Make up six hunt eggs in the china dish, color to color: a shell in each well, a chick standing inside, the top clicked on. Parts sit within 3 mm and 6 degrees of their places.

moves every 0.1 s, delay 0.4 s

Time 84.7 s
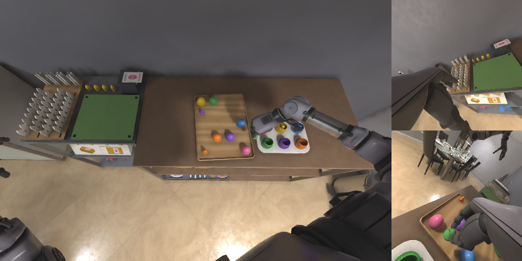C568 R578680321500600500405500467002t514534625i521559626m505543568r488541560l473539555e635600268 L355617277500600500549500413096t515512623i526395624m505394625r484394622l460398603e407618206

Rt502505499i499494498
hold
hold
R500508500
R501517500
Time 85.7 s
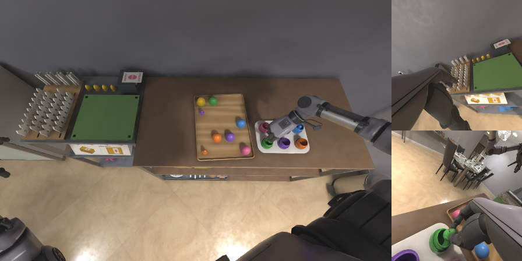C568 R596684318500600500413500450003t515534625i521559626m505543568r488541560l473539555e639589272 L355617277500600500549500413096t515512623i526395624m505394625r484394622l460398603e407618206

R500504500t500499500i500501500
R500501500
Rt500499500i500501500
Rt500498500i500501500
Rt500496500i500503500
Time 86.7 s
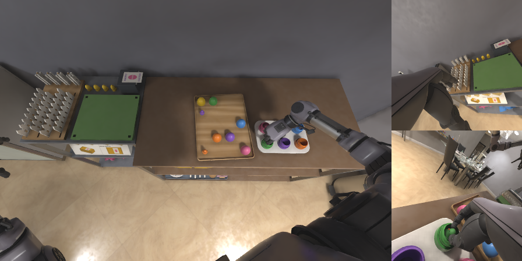C568 R596693318500600500413500450005t515532625i522560626m505543568r488541560l473539555e633605266 L355617277500600500549500413096t515512623i526395624m505394625r484394622l460398603e407618206

R500498500t499494501i500506501
R499490500t499493501
R494482499i500506502
R477482497500502500500t500499500i500500501m500500501r500500501l500500501
R459488494500504500500t501504499i500496500m500500503r500499503l500499503
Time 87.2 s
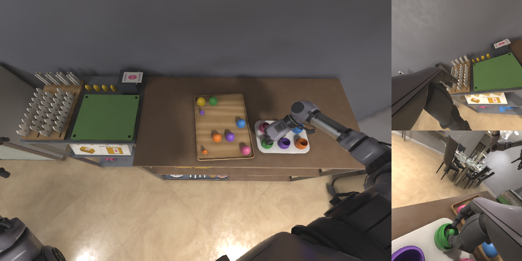C568 R596693318500600500413500450007t515530624i522562625m505543568r488541560l473539555e634605266 L355617277500600500549500413096t515512623i526395624m505394625r484394622l460398603e407618206

R446495492500505500500m500500504r500499504
R444498492500505500500t500504499m500500504r500499504l500499503
R445500493500505501500t500502500
R445500493500505501500
R446500492500505500500m500500501r500500501
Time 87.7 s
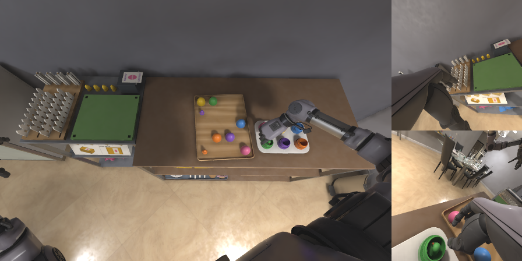C568 R584687316500600500412500453013t515527625i522565626m505543570r489541562l473538557e636599267 L355617277500600500549500413096t515512623i526395624m505394625r484394622l460398603e407618206

R445500492500505500500
R445500492500505500500
R444500493500505500500
R445500493500505500500
R445500492500505500500
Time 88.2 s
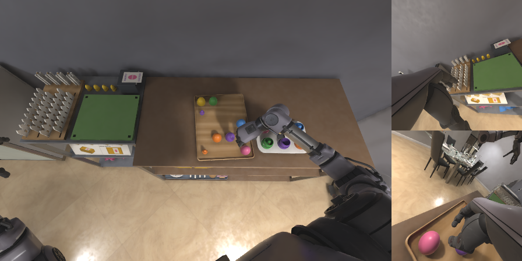C568 R559686313500600500408500461009t515529624i522564626m505543574r489540565l473538559e622622259 L355617277500600500549500413096t515512623i526395624m505394625r484394622l460398603e407618206

R446500492500505500500
R448500493500505500500
R458500495
R471500496501502500500
R486500498
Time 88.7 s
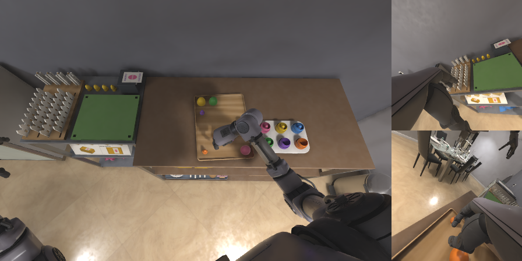C568 R531686309500600500405500469009t515529625i522564626m505543574r489540566l473538559e591643249 L355617277500600500549500413096t515512623i526395624m505394625r484394622l460398603e407618206

hold
R500500500
hold
hold
R500502500
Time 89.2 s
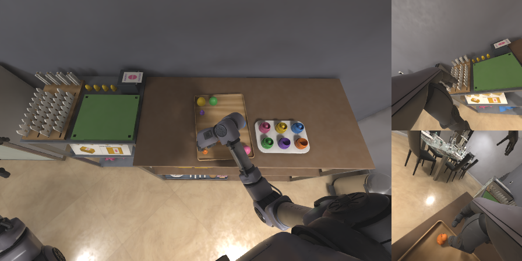C568 R512686306500600500403500474009t515529625i522564626m505543574r489540566l473538559e565648242 L355617277500600500549500413096t515512623i526395624m505394625r484394622l460398603e407618206

R501511500
R501521500
R500526500
R500522500
R500513500
R500505500
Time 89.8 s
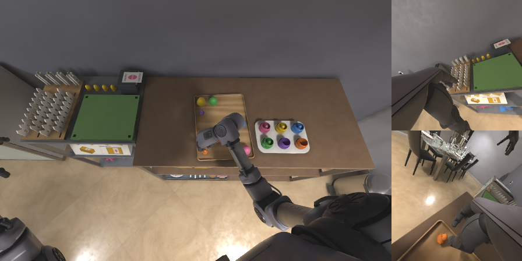C568 R512688306500600500403500474009t515529625i522564626m505543574r489540566l473538559e565648242 L355617277500600500549500413096t515512623i526395624m505394625r484394622l460398603e407618206

hold
Rt500502500i500497500
Rt500505500i499494500
Rt500505500i499493500
Rt500505500i499493500
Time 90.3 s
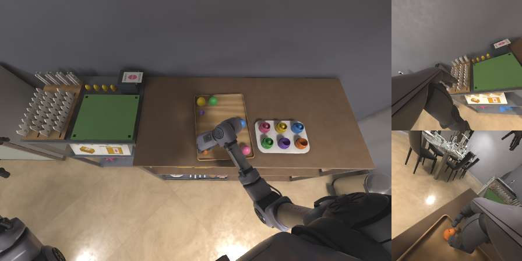C568 R513697306500600500403500474009t515529625i522564626m505543574r489540566l473538559e565648241 L355617277500600500549500413096t515512623i526395624m505394625r484394622l460398603e407618206

Rt500503499i499496498
Rt501505498i500494497m500500498r500500498l500500498
Rm500500497r500500497
Ri499496498m500500497r500500497l500500497
Rm500500497r500500497
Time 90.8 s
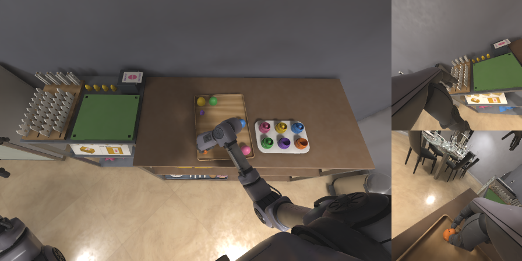C568 R512697306500600500403500474004t515532625i521559627m505543574r489540566l473538559e565648241 L355617277500600500549500413096t515512623i526395624m505394625r484394622l460398603e407618206

hold
Rm500500498r500501498l500501499
R500498500
R500490500
R501479500
R508466501
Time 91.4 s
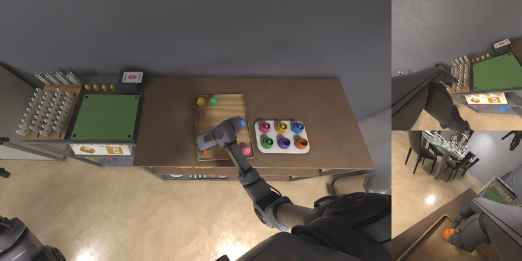C568 R512697306500600500403500474003t515533624i521559625m505543570r489540562l473538556e565648241 L355617277500600500549500413096t515512623i526395624m505394625r484394622l460398603e407618206

R517459501500498500500
R534469503499496500500
R549484504499495500500
R558496505499495500500
R559499504499495500500
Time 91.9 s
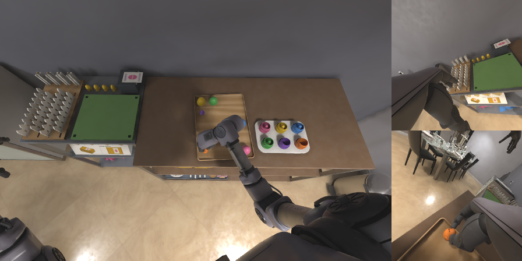C568 R513689306500600501403500474003t515533624i521559625m505543569r488541561l473538555e567648242 L355617277500600500549500413096t515512623i526395624m505394625r484394622l460398603e407618206

R558500505500494500500
R558500505500494500500
R558500505500495500500
R560500505500495500500
R559500505500494500500
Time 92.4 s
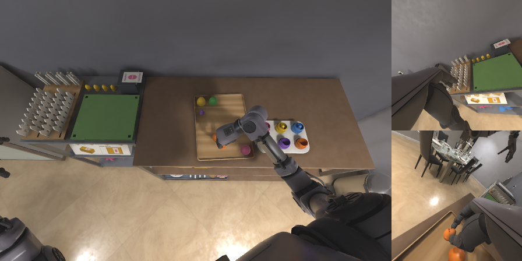C568 R537680308500600500406500467003t515533624i521559625m505543569r488541561l473538555e601639252 L355617277500600500549500413096t515512623i526395624m505394625r484394622l460398603e407618206

R558500505499494500500
R558500505499494500500
R558500506500495500500
R558500505500496500500
R559499505
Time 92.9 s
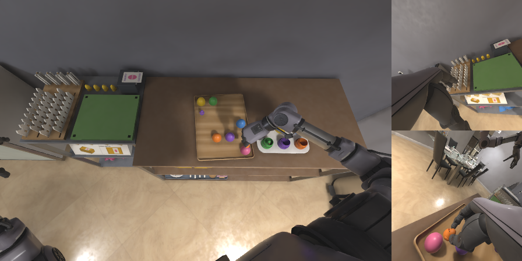C568 R563680310500600500409500458003t515533624i521559625m505543569r488541561l473538555e634606264 L355617277500600500549500413096t515512623i526395624m505394625r484394622l460398603e407618206

R558499505
R556499505
R555499504
R557499505
R557500505
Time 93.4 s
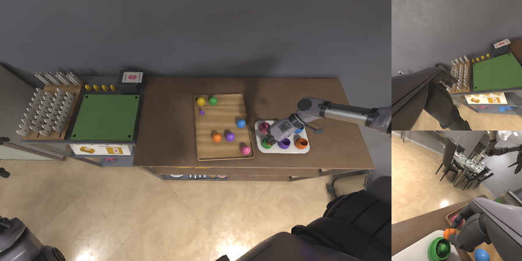C568 R597680314500600500413500451003t515533624i521559625m505543569r488541561l473538555e639572280 L355617277500600500549500413096t515512623i526395624m505394625r484394622l460398603e407618206

R556500504
R546501502
R533501502
R517501501
hold
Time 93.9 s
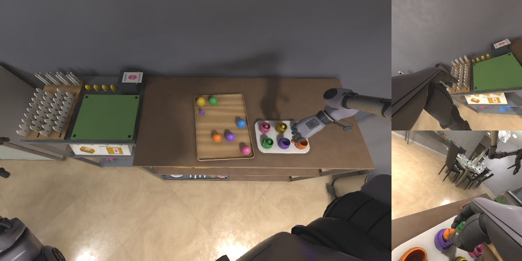C568 R626680317500600500413500451003t515533624i521559625m505543569r488541561l473538555e639572280 L355617277500600500549500413096t515512623i526395624m505394625r484394622l460398603e407618206

hold
hold
R500508500
R500516500
R499525499
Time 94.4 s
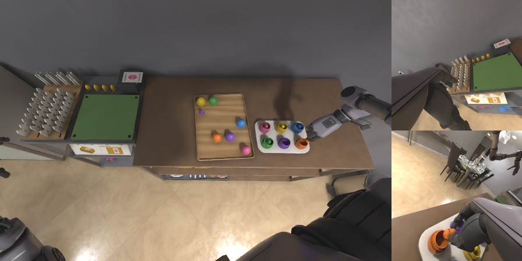C568 R641680318500600500413500451003t515533624i521559625m505543569r488541561l473538555e639581275 L355617277500600500549500413096t515512623i526395624m505394625r484394622l460398603e407618206

R500528500
R500524501
R499516501t502504499i500497499
R500509501t501501500i500499500
Rt500499500i500501500
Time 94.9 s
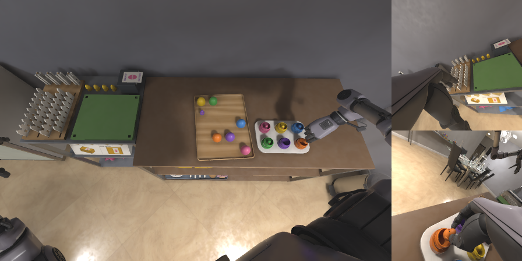C568 R641684318500600500413500451003t515533624i521559625m505543569r488541561l473538555e638591273 L355617277500600500549500413096t515512623i526395624m505394625r484394622l460398603e407618206

R500501500
Rt499499500i500501500
hold
Rt500499500
Ri500501500
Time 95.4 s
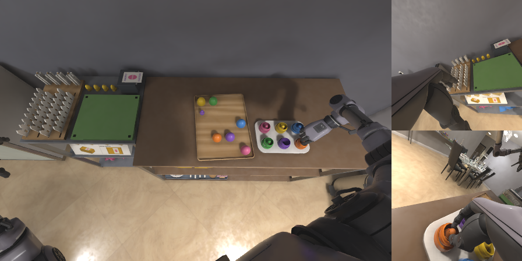C568 R640693318500600500413500451004t515532624i522560626m505543569r488541561l473538555e632601273 L355617277500600500549500413096t515512623i526395624m505394625r484394622l460398603e407618206

Rt500498500
hold
hold
R499489500t499497500i500503500
R495480502
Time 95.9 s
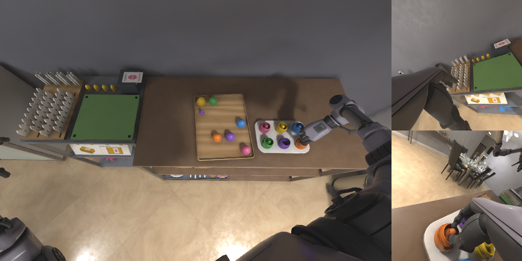C568 R640693318500600500413500451005t515532624i522560626m505543569r488541561l473538555e633601273 L355617277500600500549500413096t515512623i526395624m505394625r484394622l460398603e407618206

R478479509500501500500t500499500m500500501r500500501l500500501
R458488515500503501500m500500503r500499503l500499503
R445495518500505501500t501501500m500500504r500499504
R444499520500505500500m500500504r500499504l500500503
R445500520500504500500
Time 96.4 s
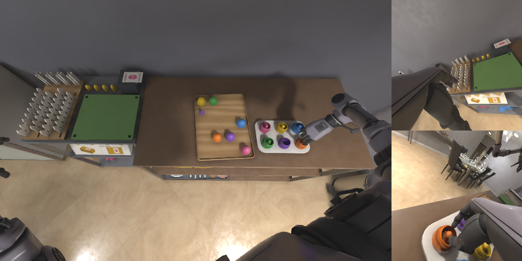C568 R640689318501600500413500451009t514529624i522562625m505543569r488541561l473538555e636596272 L355617277500600500549500413096t515512623i526395624m505394625r484394622l460398603e407618206

R443500521500504501500l500500501
R445500520501504501500
R445500520501505500500
R444500520500505500500
R445500520500504500500
